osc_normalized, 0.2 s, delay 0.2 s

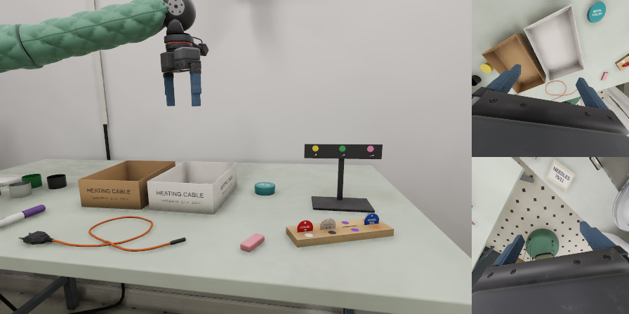R 682 -286 243, 0 0 -100, 0 -100 0, 110. L 775 420 248, 0 0 -100, 0 -100 0, 110. Camera 385 -227 253, 64 74 -20, 75 -66 -3

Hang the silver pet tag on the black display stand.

[0.000, 0.001, 0.000, 0.000, 0.000, 0.000, -1.00, 0.009, -0.087, -0.024, 0.009, -0.007, 0.041, -0.21]
